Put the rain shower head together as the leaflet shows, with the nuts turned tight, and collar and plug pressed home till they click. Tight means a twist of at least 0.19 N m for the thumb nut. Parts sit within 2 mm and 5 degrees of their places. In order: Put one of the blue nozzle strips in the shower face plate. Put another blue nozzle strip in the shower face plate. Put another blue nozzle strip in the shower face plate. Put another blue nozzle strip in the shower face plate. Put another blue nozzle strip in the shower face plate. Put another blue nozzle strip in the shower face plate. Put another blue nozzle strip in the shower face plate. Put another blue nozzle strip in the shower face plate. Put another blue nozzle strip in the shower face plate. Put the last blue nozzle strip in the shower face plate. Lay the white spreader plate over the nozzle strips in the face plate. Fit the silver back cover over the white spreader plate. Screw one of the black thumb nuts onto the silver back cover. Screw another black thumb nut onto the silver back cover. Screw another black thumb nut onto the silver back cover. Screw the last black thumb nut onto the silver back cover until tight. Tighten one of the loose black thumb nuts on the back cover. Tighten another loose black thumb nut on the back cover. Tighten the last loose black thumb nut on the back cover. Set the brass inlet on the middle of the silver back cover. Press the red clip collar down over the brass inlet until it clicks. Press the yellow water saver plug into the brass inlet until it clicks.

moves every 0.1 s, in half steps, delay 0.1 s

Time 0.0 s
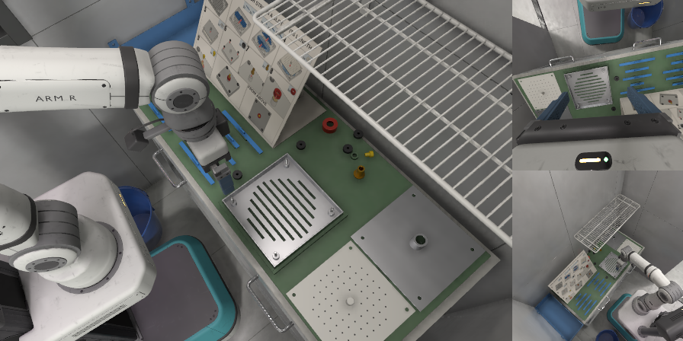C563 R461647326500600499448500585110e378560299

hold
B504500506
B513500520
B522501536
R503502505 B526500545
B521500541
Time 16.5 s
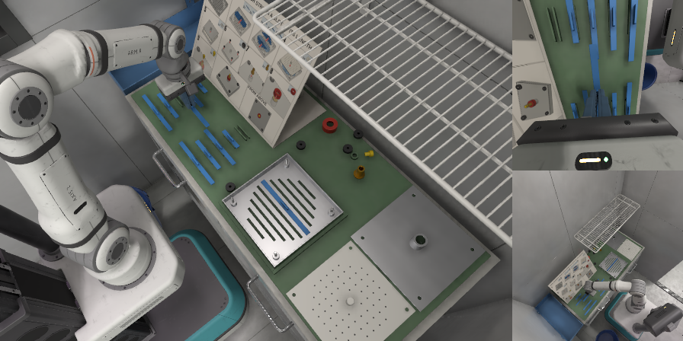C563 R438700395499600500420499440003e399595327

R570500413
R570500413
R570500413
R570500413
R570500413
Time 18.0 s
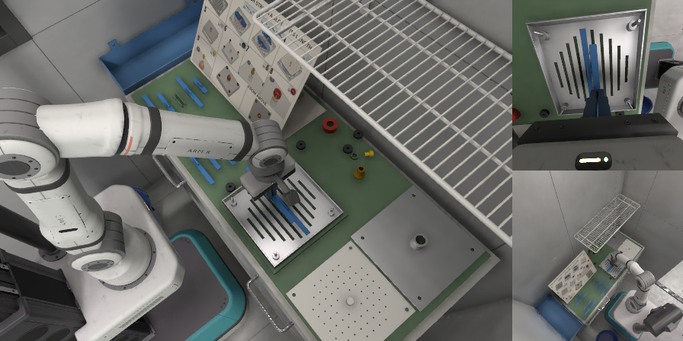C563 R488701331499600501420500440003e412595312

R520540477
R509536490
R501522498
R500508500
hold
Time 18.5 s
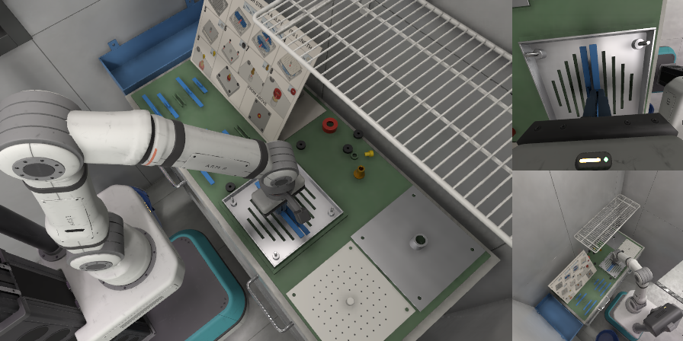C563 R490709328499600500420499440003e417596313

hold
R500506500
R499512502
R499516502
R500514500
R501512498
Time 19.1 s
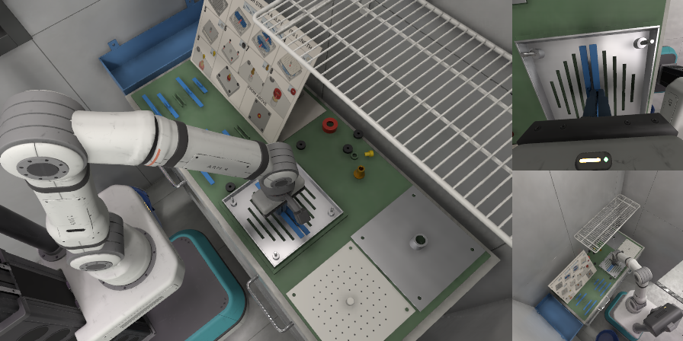C563 R490711328499600500420499440003e419597313

R500510500
hold
hold
hold
hold
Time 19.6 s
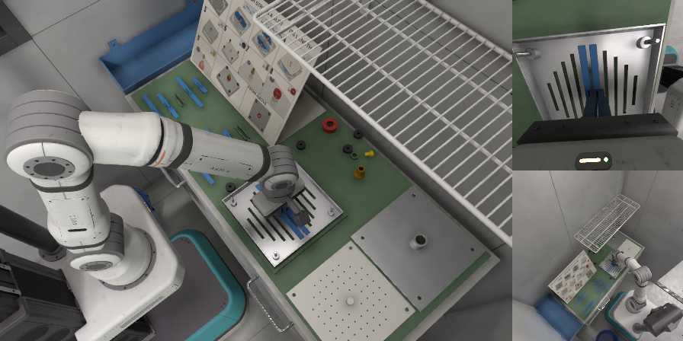C563 R490713328499600500420499440003e420597313

R500500500501498498510
R500500500501500498507
R500500500500500500500
hold
hold
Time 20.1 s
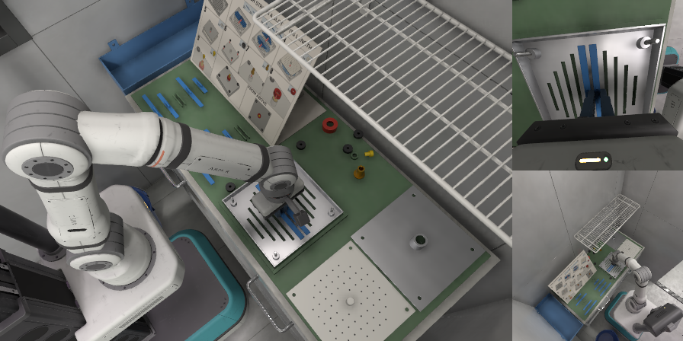C563 R490713328500600500420500440009e420597313

hold
R500484500
R496470501500500500512
R476458515
R452456533
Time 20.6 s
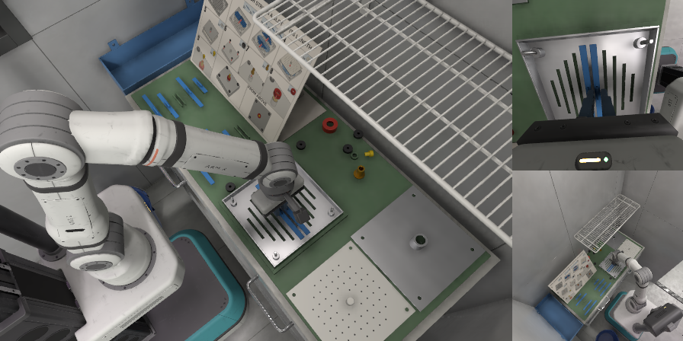C563 R489708329500600500420500440021e415596313

R430464547
R420476554
R415486557
R412488558
R412494558
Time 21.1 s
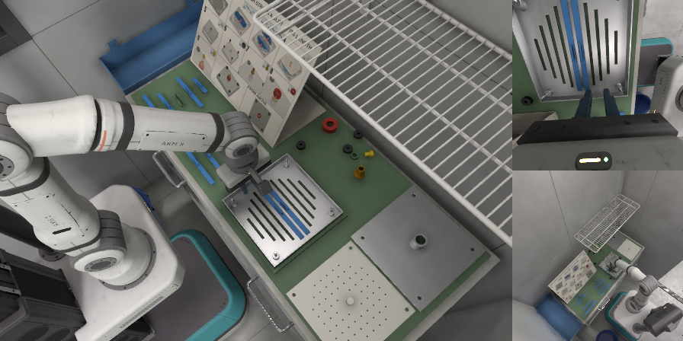C563 R466701344501600500420500440021e398592311

R411500560
R411504560
R411504560
R415504557
R420504552501502503500
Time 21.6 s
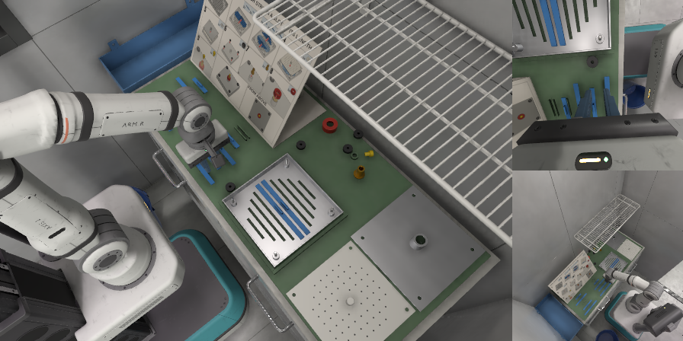C563 R445702358501600499420500440021e389592306

R439502539
R462502528
R481500515
hold
R500500500
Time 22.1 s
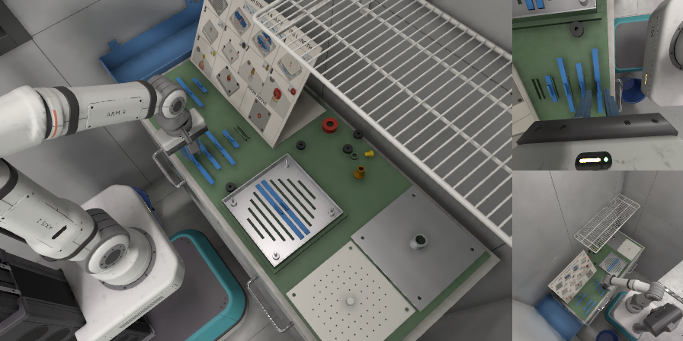C563 R436702364500600500420500440021e388592305

hold
hold
hold
R498514499
R497530501
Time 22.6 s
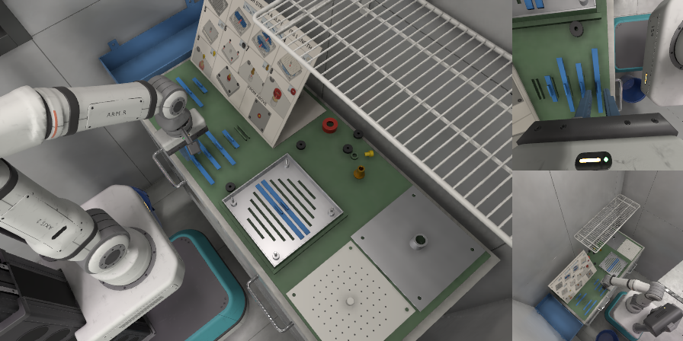C563 R436704364500600500420500440021e388592305

R497536501
R497534501
R498528499
R500524500
R500514500
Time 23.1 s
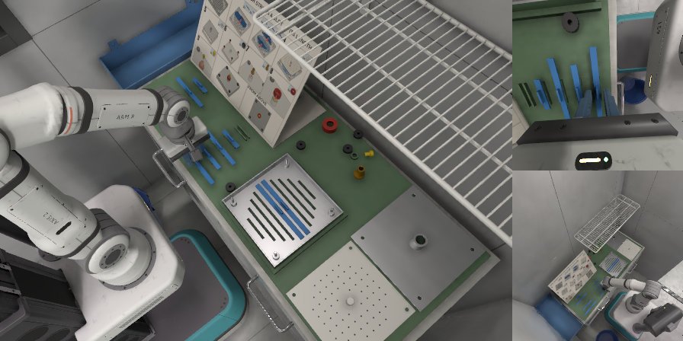C563 R436712364500600500420500440021e392592310

hold
hold
R500498500500500500478
hold
hold
hold
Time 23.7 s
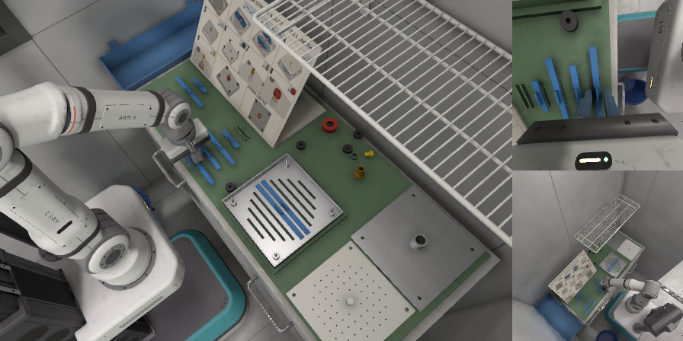C563 R436712364500600500420500440013e392592311

hold
hold
hold
hold
R500486500
R503470499
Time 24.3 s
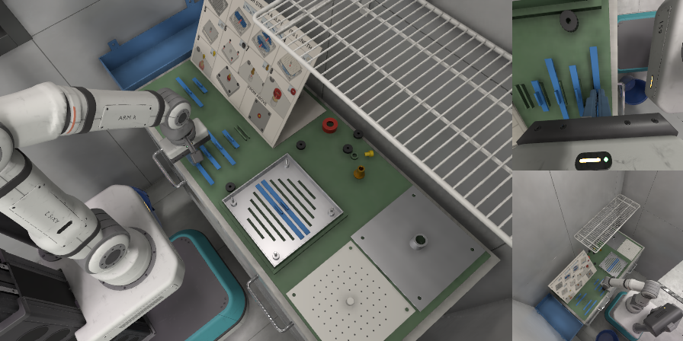C563 R436711365500600500420500440003e392592310

R514448488
R531438476
R555454459
R574480446
R583496438
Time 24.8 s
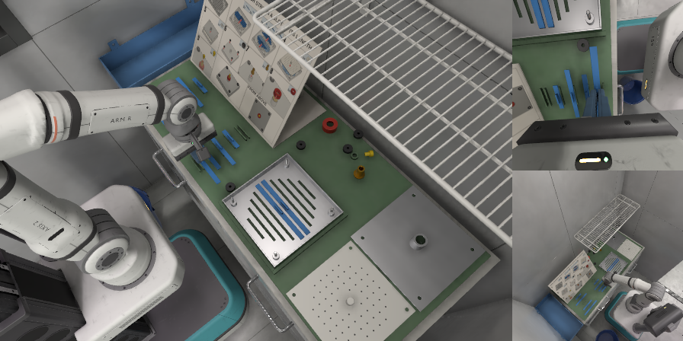C563 R446700357499600501420500440003e388592305

R584500435
R584502435
R583502436
R583502436
R583502436
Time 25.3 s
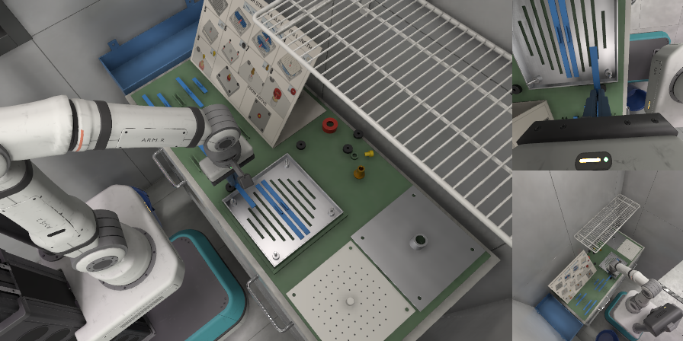C563 R470700338499600501420499440003e396592310

R583502438
R578506441499498497500
R561520453
R541534469
R521540486
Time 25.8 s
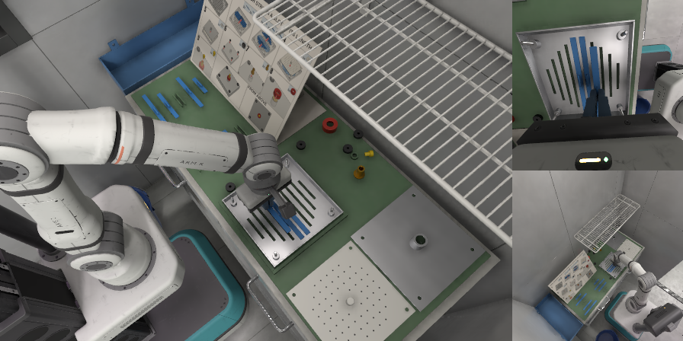C563 R485705327499600500420500440003e410594311

R508534494
R501520498
hold
hold
hold
R500508500
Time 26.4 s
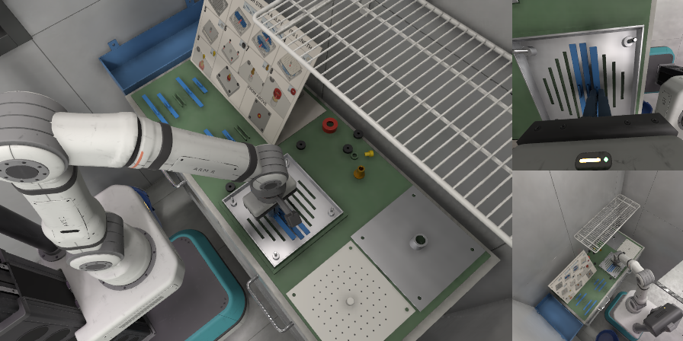C563 R486708326500600500420500440003e413595311

R500514500
R500516500
R500514500
R500512500
R500510500
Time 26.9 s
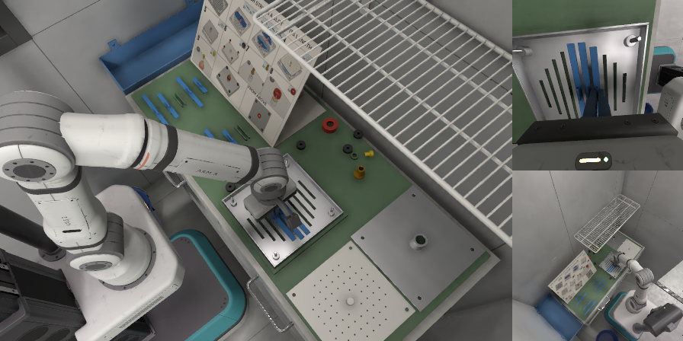C563 R486712326500600500420500440003e415596312

hold
R498502499
hold
hold
R500502500500500500510
R500502500500500500507
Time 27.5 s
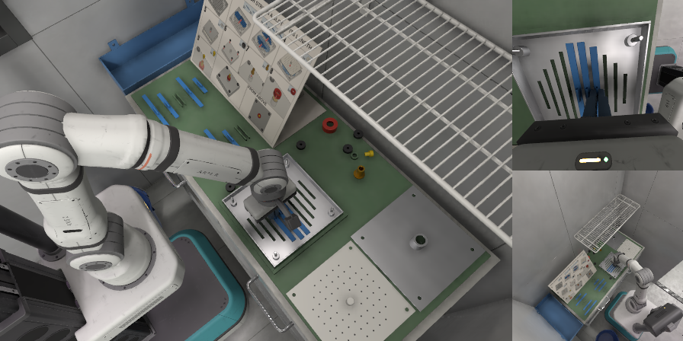C563 R486712326500600500420500440006e416596312

hold
hold
hold
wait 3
R500484500
R496468505500500500512
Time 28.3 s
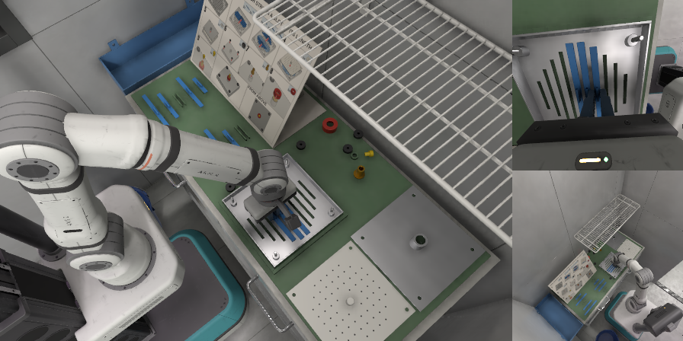C563 R486712326500600500420500440009e415596312

R476462524
R454464546
R435476565
R426490573
R421498577
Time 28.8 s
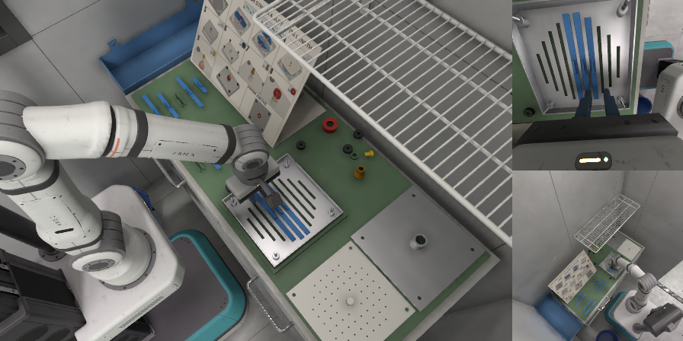C563 R473705339500600500420500440021e403593312

R421496577
R421496577
R421498577
R422498578
R421498577
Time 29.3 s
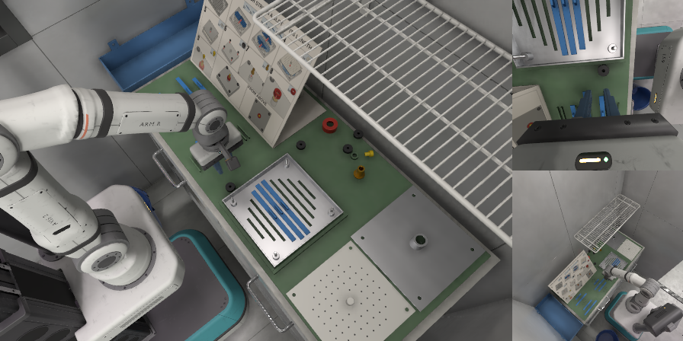C563 R453704359501600499420500440021e394592311

R421498577
R421498577501500503500
R422496580
R422496580
R421498577
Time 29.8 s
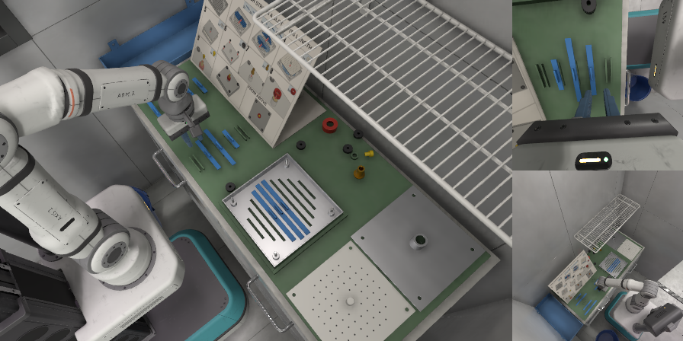C563 R432703379501600499420500440021e393592314

R421500577
R422498580
R422498580
R423498576
R427500569
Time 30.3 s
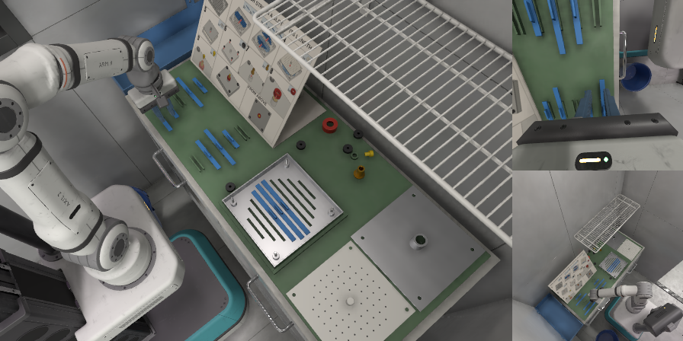C563 R410702401501600500420500440021e393594324

R445500554
R463500536
R483498520
hold
R500500500
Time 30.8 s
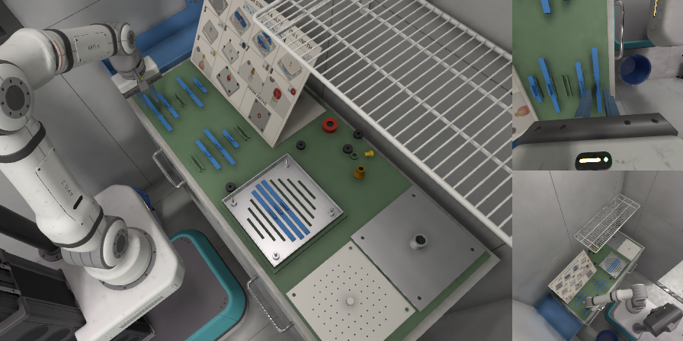C563 R404702407500600500420500440021e392595330

hold
R500502500
R500516500
R500530500
R500536500
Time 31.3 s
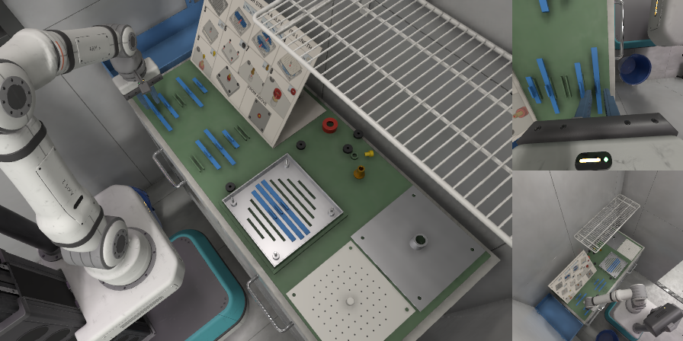C563 R404706407500600500420500440021e393595332

R501534498
R501530498
R500522500
R500512500
hold
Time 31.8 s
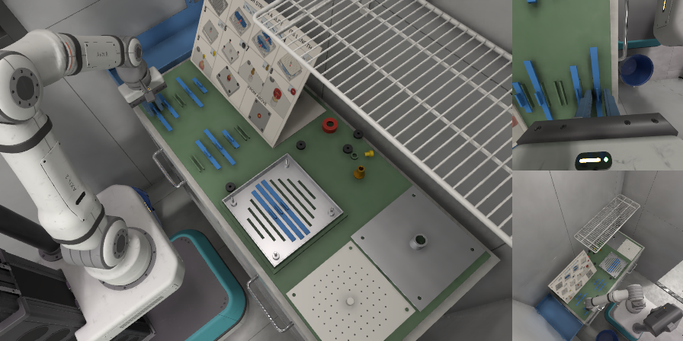C563 R404712407500600500420500440021e393596335

hold
R500500500500500500478
hold
hold
hold
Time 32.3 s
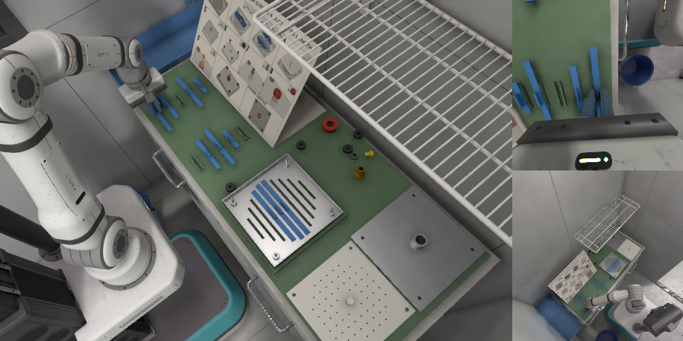C563 R404712407500600500420500440003e393596336

hold
hold
R500482500
R503464497
R519444485
R541438469
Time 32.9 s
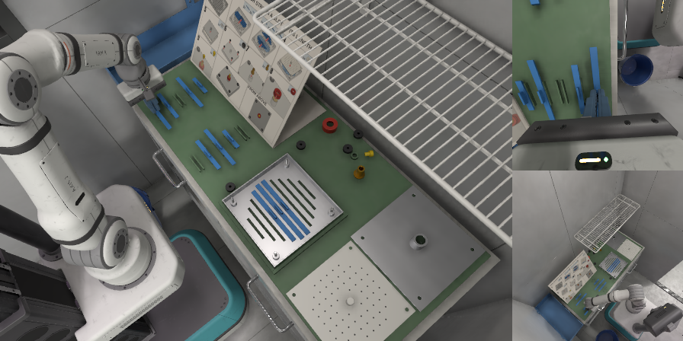C563 R405706406500600500420500440003e393595331

R565456449
R581482438
R589498432
R590500430
R590500428
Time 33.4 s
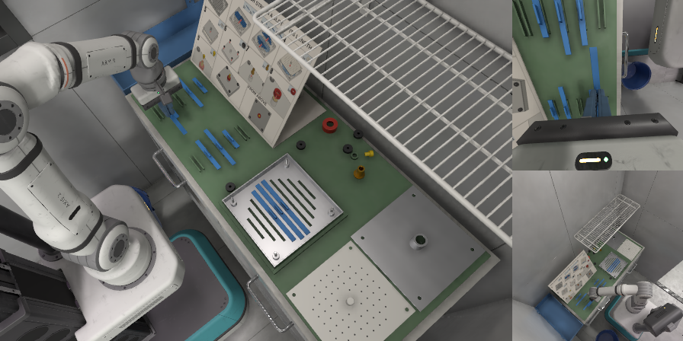C563 R423700392499600501420500440003e394593318

R592500431
R590502430
R590500430
R590500428
R592500429
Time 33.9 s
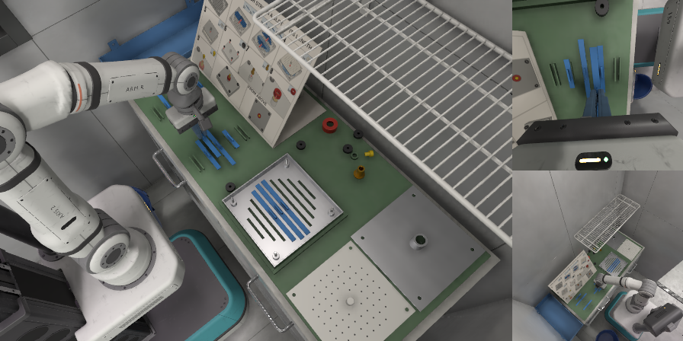C563 R449700372499600501420500440003e396593314

R592502429
R592502431
R590502430
R590500428
R590502428
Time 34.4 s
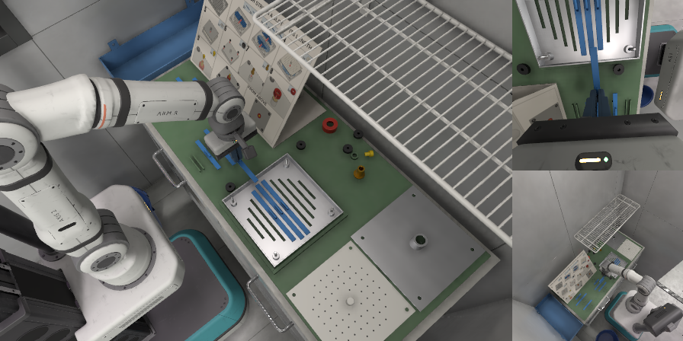C563 R469700356499600501420499440003e404593315

R592502431
R589502432
R585504433499500497500
R568518446
R550534463
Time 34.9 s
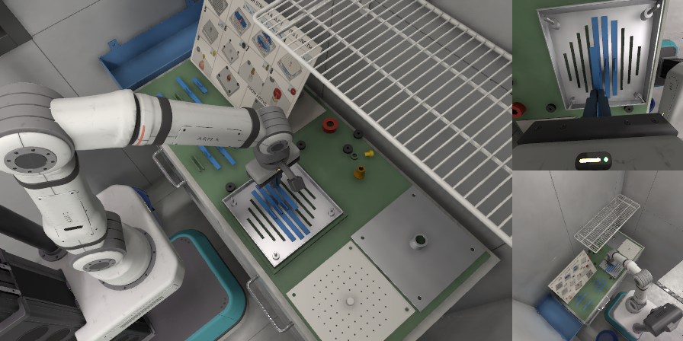C563 R492700338500600501420500440003e417596315

R527540481
R511538493
R501524498
hold
hold
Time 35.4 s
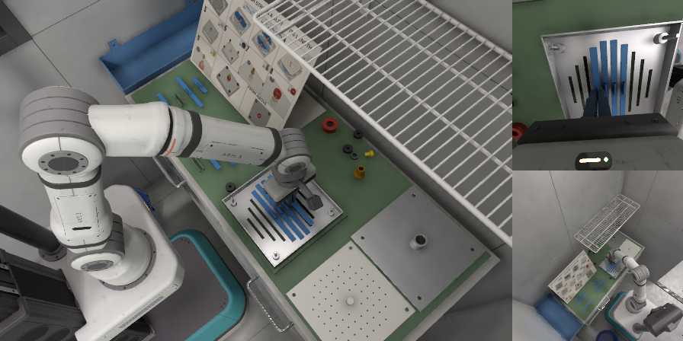C563 R497709334500600500420500440003e423598315

hold
R500506500
R501512498
R501514498
R500512500
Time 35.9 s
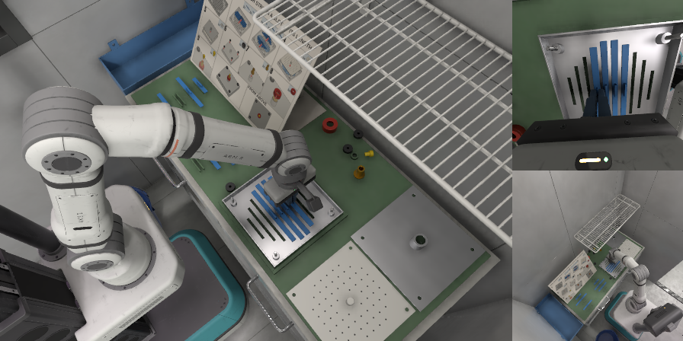C563 R497711334500600500420500440003e424599316

R500512500
R500510500
R500506500
hold
hold
R500500500500500500510
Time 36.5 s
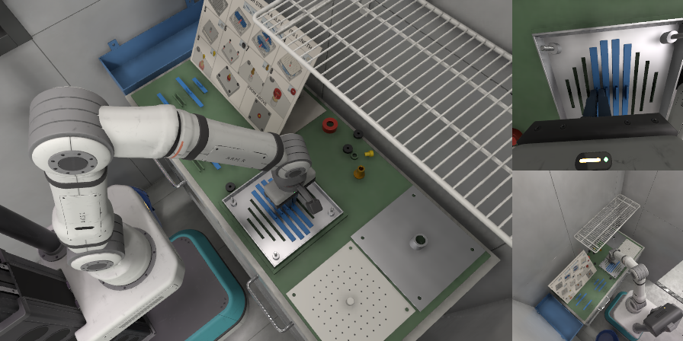C563 R497713334500600500420500440003e425599316

R500500500500500500507
hold
hold
hold
hold
R500482500
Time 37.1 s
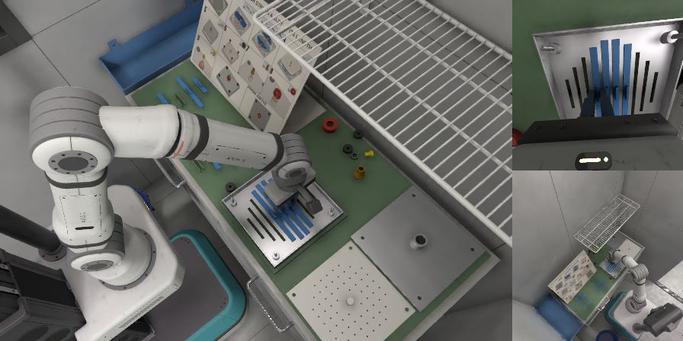C563 R497713334500600500420500440009e425599316

R494466504500500500512
R471458524
R446464550
R425476569
R417488574
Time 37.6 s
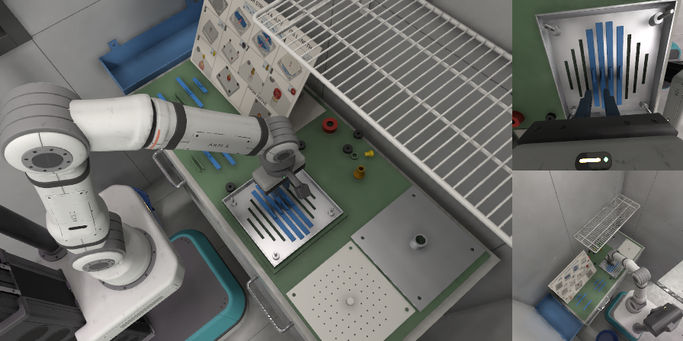C563 R487704343500600500420500440021e414596316

R417494576
R414494577
R414496577
R414496577
R417494576
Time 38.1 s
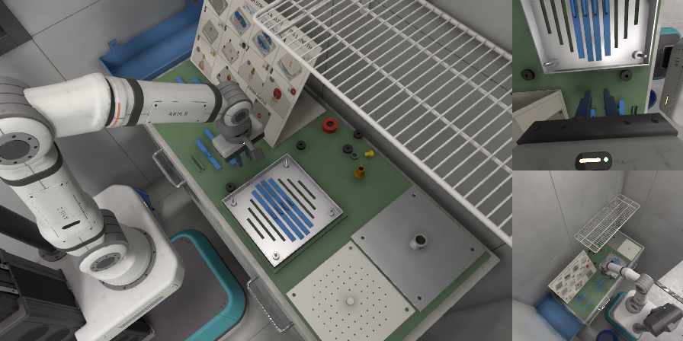C563 R463703365501600500420500440021e403594317

R420494571
R438496556
R459498537
R479500519
hold
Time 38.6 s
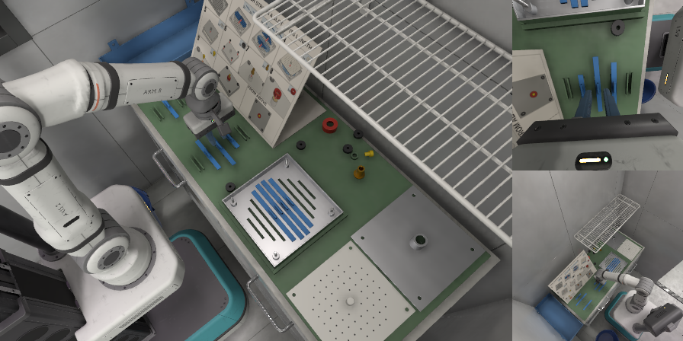C563 R451702375500600500420500440021e399593318

hold
hold
R500514500
R499530502
R499536502
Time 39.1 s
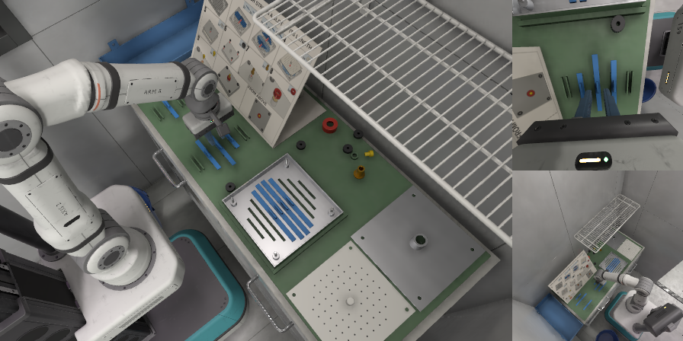C563 R451705376500600500420500440021e401594319

R499534502
R500528500
R500524500
R500514500
hold
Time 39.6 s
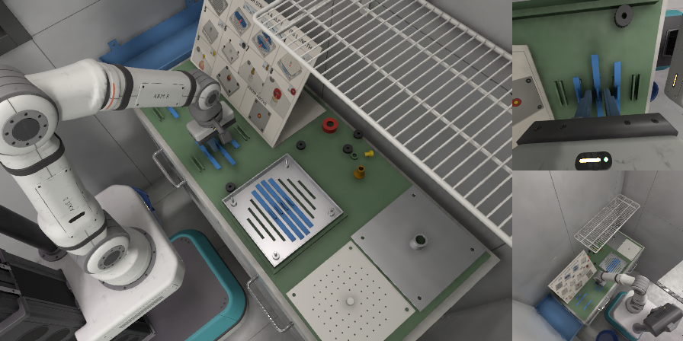C563 R451712376500600500420500440021e404595323

hold
R500498500500500500478
hold
hold
hold
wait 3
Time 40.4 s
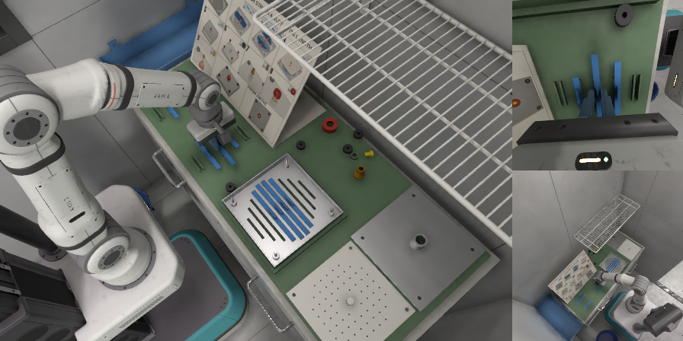C563 R451712376500600500420500440003e404594323

hold
hold
hold
R500484500
R501464496
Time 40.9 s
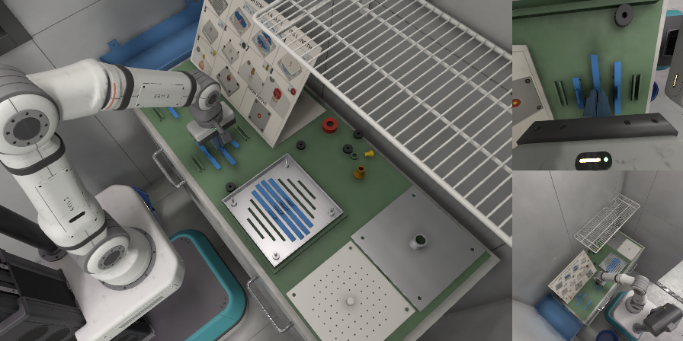C563 R451710376500600500420500440003e403594322

R514444477
R528438452
R544456428
R554484410
R561500402
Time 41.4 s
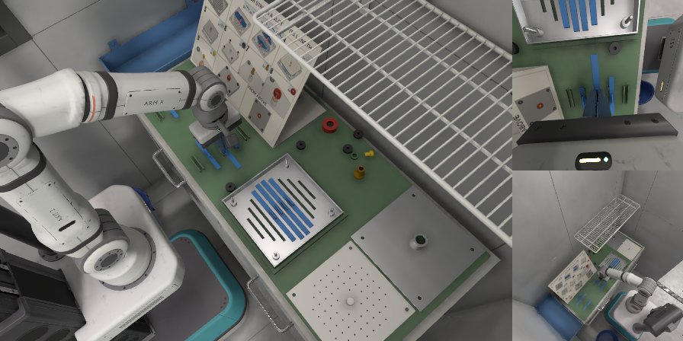C563 R459700362500600501420500440003e398593313

R560502399
R560500399
R560500399
R561502400
R558504405
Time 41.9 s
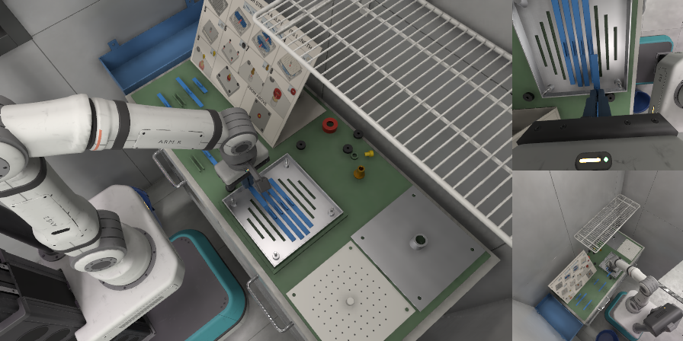C563 R475700336499600501420500440003e401593311

R546516422
R533530443
R519540468
R508540488
R501524498
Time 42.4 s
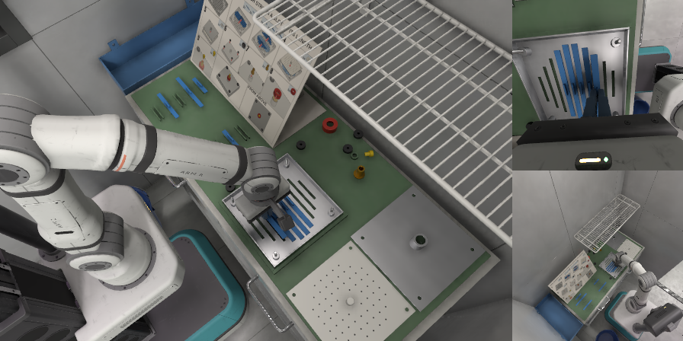C563 R482707323499600500420500440003e409594310

R500508500
hold
hold
R500508500
R500514500
R500516500
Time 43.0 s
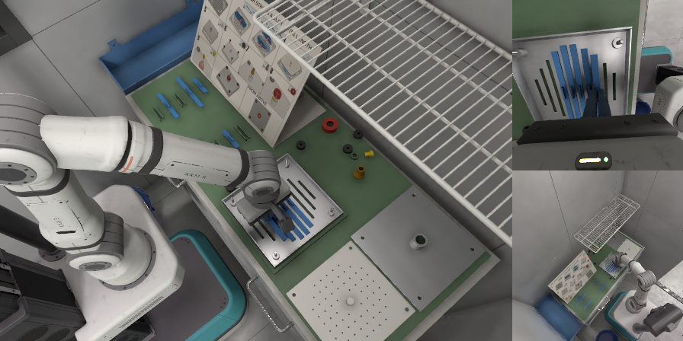C563 R482709323500600500420500440003e411595311

R500514500
R500512500
R500510500
R500506500
hold
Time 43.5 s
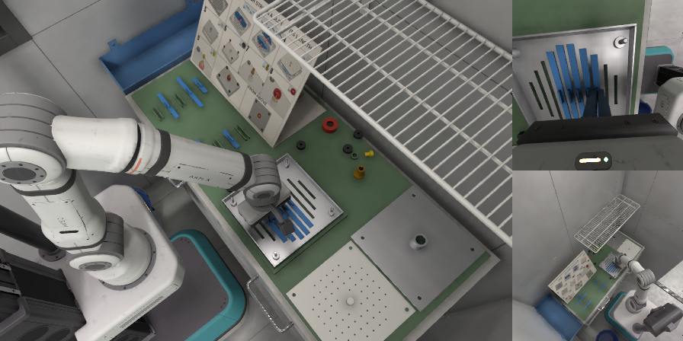C563 R482713323500600500420500440003e413595311

hold
R500502500500500500510
R500502500500500500507
hold
hold
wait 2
